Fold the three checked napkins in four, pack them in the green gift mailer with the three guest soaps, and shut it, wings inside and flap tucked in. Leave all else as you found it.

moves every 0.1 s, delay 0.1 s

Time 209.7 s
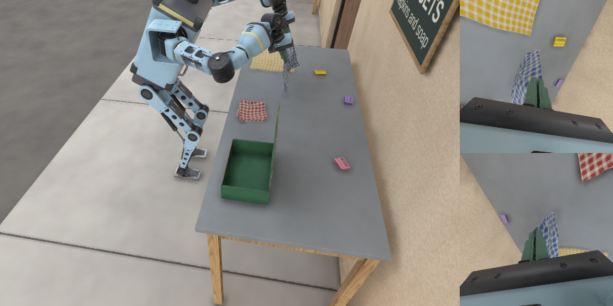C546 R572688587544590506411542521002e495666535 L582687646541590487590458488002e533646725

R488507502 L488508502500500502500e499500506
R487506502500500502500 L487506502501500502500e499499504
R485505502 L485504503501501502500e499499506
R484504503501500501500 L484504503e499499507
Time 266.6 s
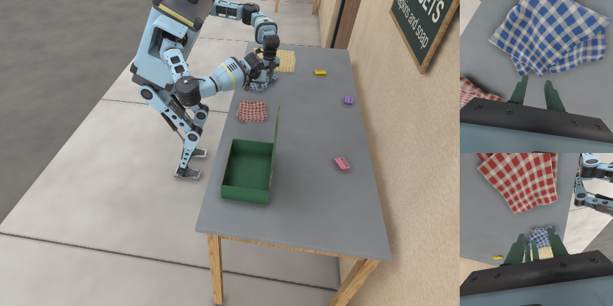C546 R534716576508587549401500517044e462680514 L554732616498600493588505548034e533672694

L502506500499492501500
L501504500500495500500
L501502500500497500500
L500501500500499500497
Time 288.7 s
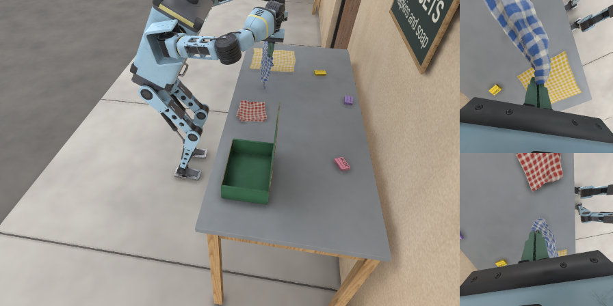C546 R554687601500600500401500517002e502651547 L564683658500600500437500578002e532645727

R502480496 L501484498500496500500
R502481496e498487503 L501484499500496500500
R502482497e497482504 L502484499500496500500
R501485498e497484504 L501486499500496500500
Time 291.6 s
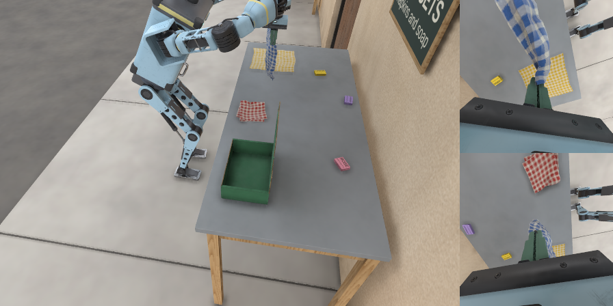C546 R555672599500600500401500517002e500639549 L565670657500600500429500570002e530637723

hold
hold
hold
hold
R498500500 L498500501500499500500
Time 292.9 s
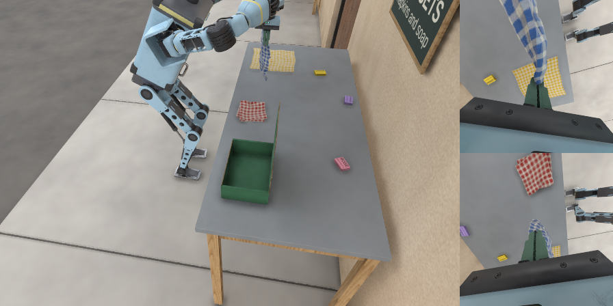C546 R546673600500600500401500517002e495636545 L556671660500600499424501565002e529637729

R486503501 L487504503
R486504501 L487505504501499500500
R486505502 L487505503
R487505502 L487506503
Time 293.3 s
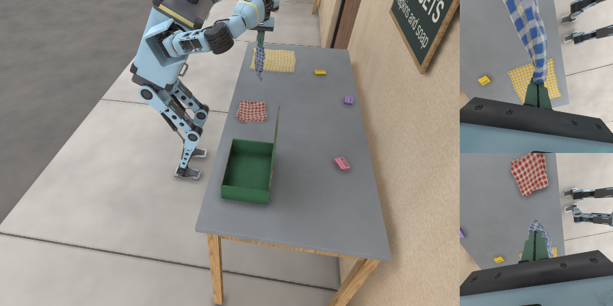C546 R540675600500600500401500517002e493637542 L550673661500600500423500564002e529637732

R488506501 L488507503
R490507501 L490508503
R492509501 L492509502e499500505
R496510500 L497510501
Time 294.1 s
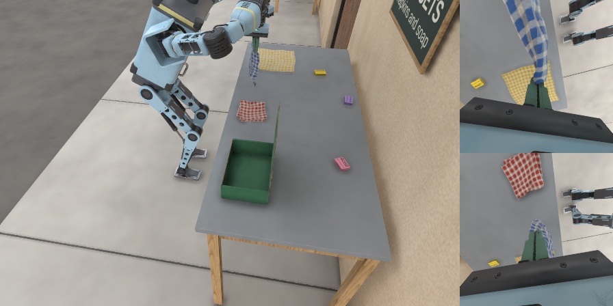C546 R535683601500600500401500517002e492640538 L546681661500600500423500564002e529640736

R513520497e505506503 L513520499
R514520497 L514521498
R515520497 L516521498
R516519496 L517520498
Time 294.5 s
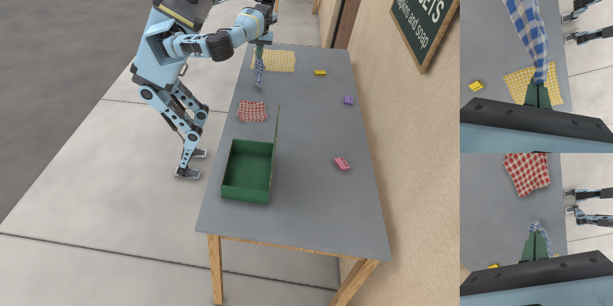C546 R541692600500600500401500517002e494644539 L551690660500600500423500564002e531645735

R517518496 L517519499
R519518496 L518519498
R520519496 L520519498
R522519495 L522520498
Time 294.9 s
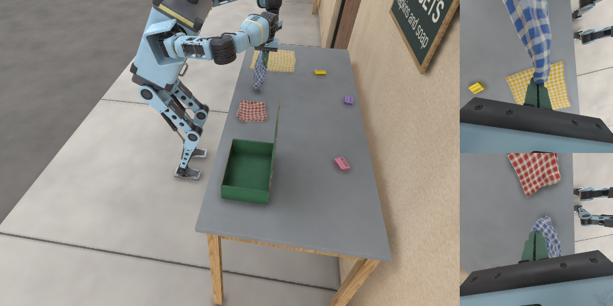C546 R549700599500600500401500517002e497648541 L559698659500600500423500564002e532649732

R523518495 L523520497e503507489
R523518495 L523520497
R523518495 L524518497
R523517495 L523518498
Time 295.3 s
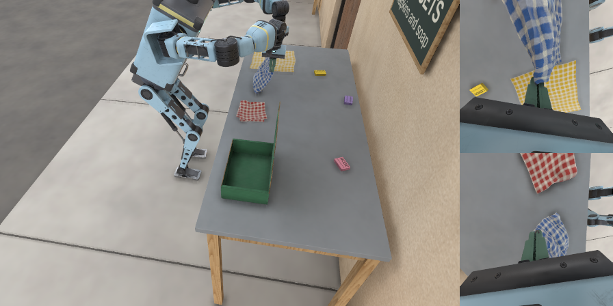C546 R558708597500600500401500517002e501653544 L568706657499600499423500564002e534653728

R522516496 L522518498
R520516496 L521517498501500499500
R520515495 L520516499
R519514495499500498500 L518514498
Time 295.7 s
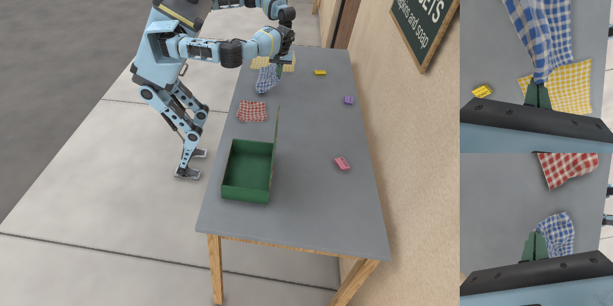C546 R567715596500600500401500517002e505657549 L578713656500600500423500564002e535658722

R518514496 L518515498500500498500
R518514496 L518515499
R518514496500500498500 L517514499501500498500
R517513496 L517514499501500498500
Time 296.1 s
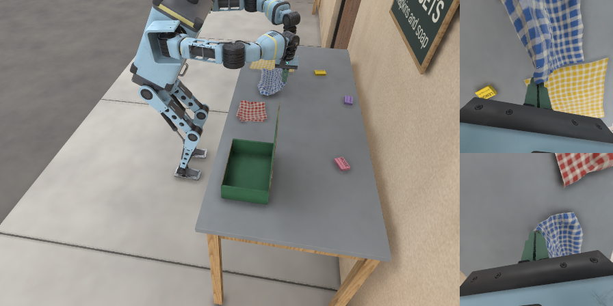C546 R575720595501600500401502516002e508661554 L585719654501600499423502564002e536662716

R516512495499500498500 L517513499500500498500
R516511496499500498500 L517513499500500498500
R516512496 L516512499
R516512496500501498500 L516512499501500498500
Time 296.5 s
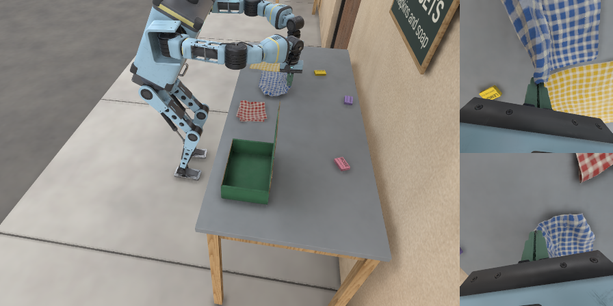C546 R582726594504600499401504516002e510665559 L592724653504600499423504564002e536666710

R515510496 L515512500
R513509496499500498500 L513510500501500498500
R511508496 L512508500
R508505497 L508506501500500499500
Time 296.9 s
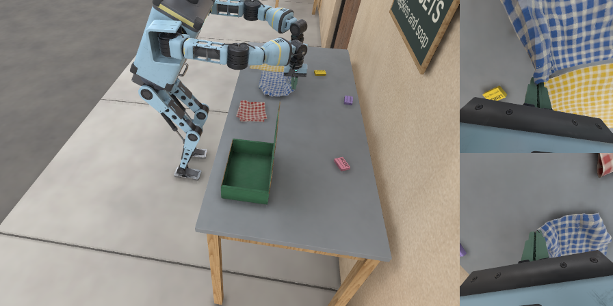C546 R588730593506600499402506516002e513668564 L598728652506600499423505564002e535669702

R505503498 L505504501
hold
hold
hold
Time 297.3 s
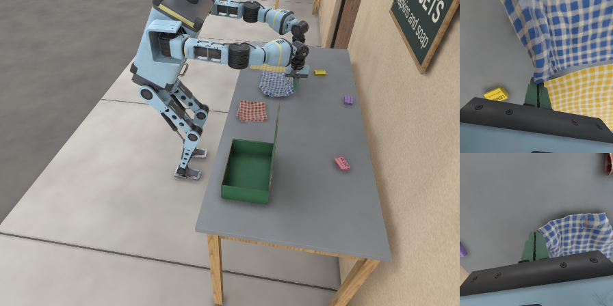C546 R590731592506600499402507517002e513669567 L600729652506600498423506564002e534670699

hold
R499497498 L500498502
R497493499 L498493503
R493486499e497488490 L494486503
R490480500 L491480503e503483517
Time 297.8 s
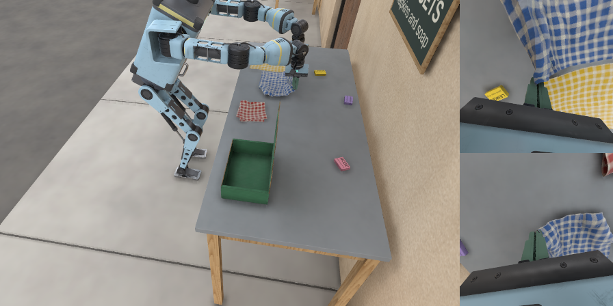C546 R589729593507600499402507517002e513668566 L599727652507600498423506564002e534669700

R489474500 L490475504
R488471501500500501500 L489471504501500501500
R489470500 L489470504
R489469500500500501500 L491470503501500501500
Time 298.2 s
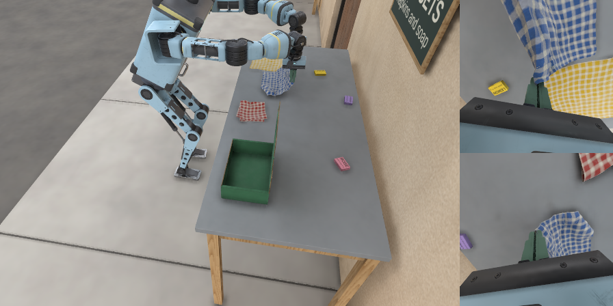C546 R584718593506600499402506516002e511662561 L594716653506600499423506564002e535662707

R490469500 L492470503
R492468500 L492469503
R492467500e496481497 L493468503
R492467500e496480498 L493467503
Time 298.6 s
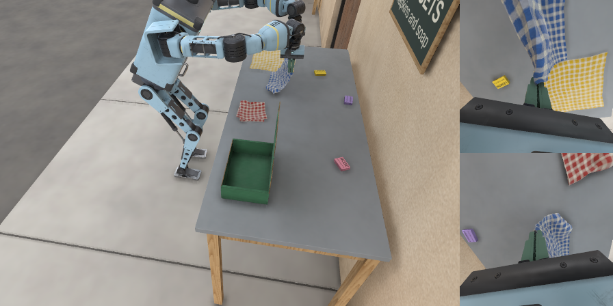C546 R580704594506600499402506517002e509655558 L590702654506600499423505564002e535655711

R493468500 L494467503
R495469500 L495470502
R497472499 L497473502
R498473499 L499474502
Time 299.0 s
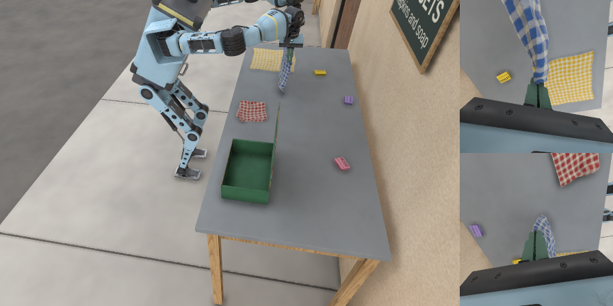C546 R577690594506600499402506517002e507648558 L587689654505600499423505564002e533648712

R499476499 L501476501
R500477499 L501478501
R500480498 L501480501
R501481499 L501482502
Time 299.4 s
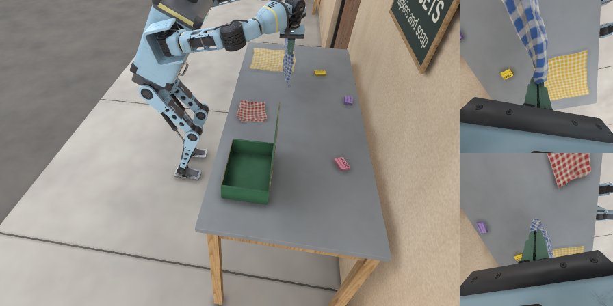C546 R577680594506600499402506517002e507643560 L587678654505600499423505564002e532643709

R501484499 L502485501
R501487499 L502488501
R501491498 L501492501
R501495499 L501495502500499500500
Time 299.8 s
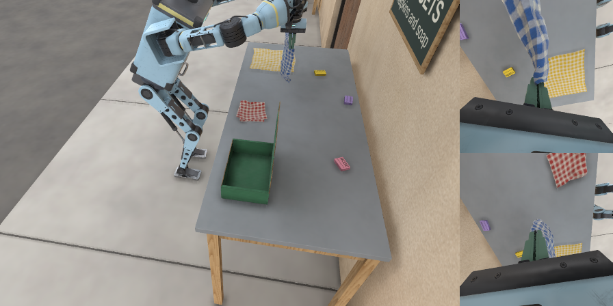C546 R577674594505600499402506517002e507640562 L587672654505600499423505564002e531640706

R501498499
hold
L501500501
hold
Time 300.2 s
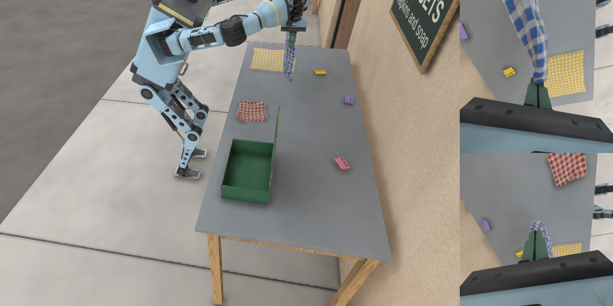C546 R577673594505600499402506517002e507640563 L587671654505600498423505563002e531639706

hold
hold
hold
hold
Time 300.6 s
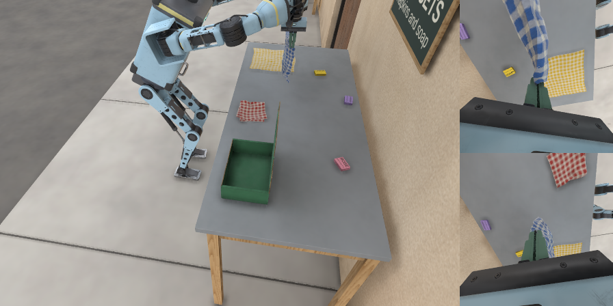C546 R577673594506600499402506517002e507640563 L587671654505600499423505563002e530639705

hold
hold
hold
hold
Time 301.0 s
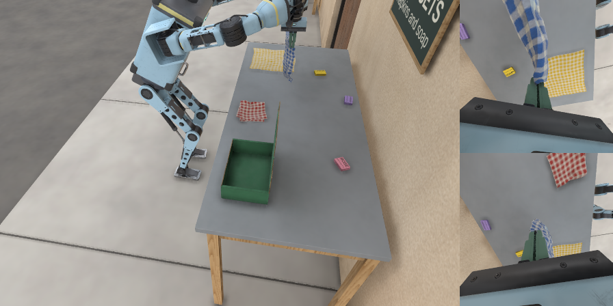C546 R577673594506600499402506517002e507640563 L587671654505600499423505563002e530639705

hold
hold
hold
hold
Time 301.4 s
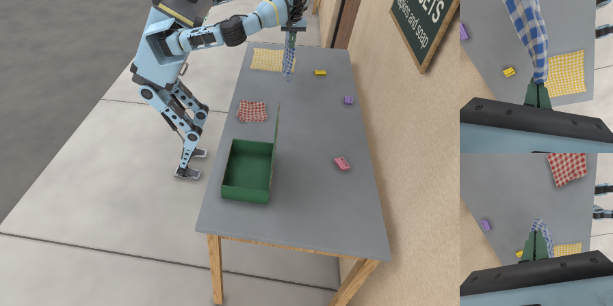C546 R577673594506600499402506517002e507640563 L587671654505600499423505563002e530639705

hold
hold
hold
hold
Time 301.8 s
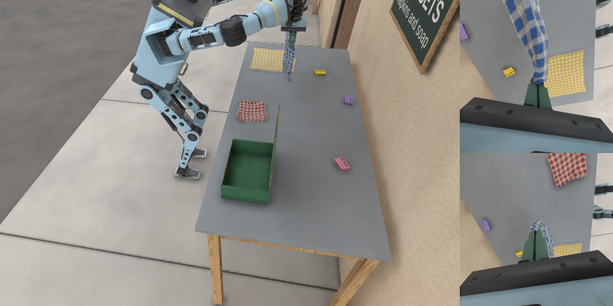C546 R577673594506600499402506517002e507640563 L587671654505600499423505563002e530639705

hold
R500501499e498497500 L501502501
R500502499 L500503501e499499501
R499504499 L499504502
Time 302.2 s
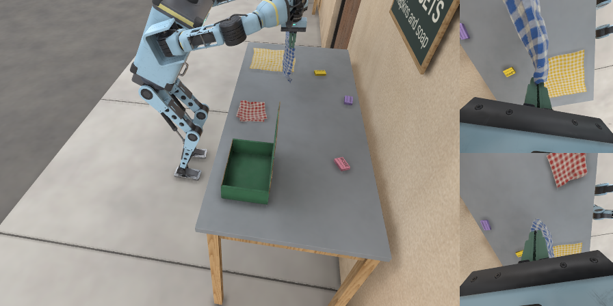C546 R577674594505600499402506517002e507639563 L587672654505600499423505563002e531640705

R498505499 L499505502
R496509499 L497510502
R495511499 L496512502
R494512500 L495513502
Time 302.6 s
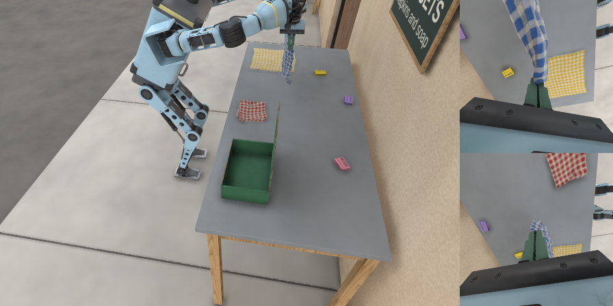C546 R576676595505600499402506517002e507640561 L586675654505600499423505563002e531640708

R493512500 L494513503
R492513500 L492514503
R492514500 L491515503
R490516501 L490516503
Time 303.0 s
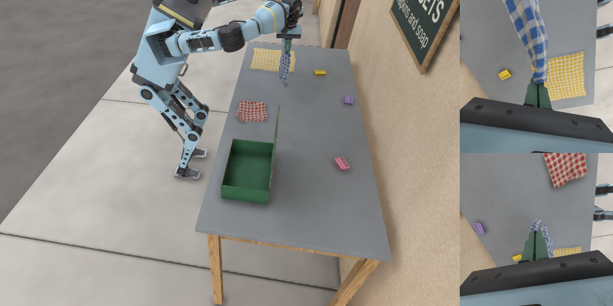C546 R573682595506600499402506517002e505643557 L583680655505600499423505563002e532643713

R487517501500500499500 L488518503500500499500
R485519501 L486519504e500504520
R484519502500500499500e491504484 L484520504500500499500
R483519502499500499500e491504485 L483519504500500499500
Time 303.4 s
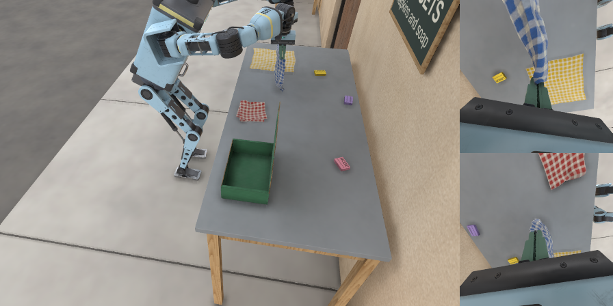C546 R567690596507600499402507517002e503646550 L577688656507600498423506563002e533645721

R482519502499500499500 L483520504500500499500
R483518502500500499500 L483519504501500499500
R484517502500501499500 L484518504501500499500
R483517501500501499500 L484517504500500499500
